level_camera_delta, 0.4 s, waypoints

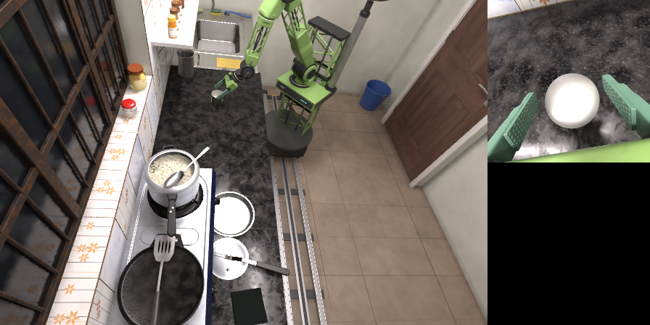R -19 1160 1414, -70 71 -12, -17 0 98, 95. Base. Camera 1248, 10 79 60, 99 -13 0

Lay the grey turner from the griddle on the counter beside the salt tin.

R510430472502487498500 B500500500
